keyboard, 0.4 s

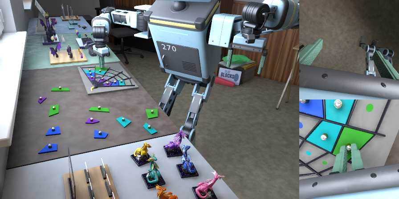R -282 549 1490, 1 100 0, -62 1 79, 10. L 385 338 945, 0 100 0, -84 0 55, 110. Base. Camera 1388, 1 46 89, 100 -3 0

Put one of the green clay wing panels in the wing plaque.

R> f2 x3
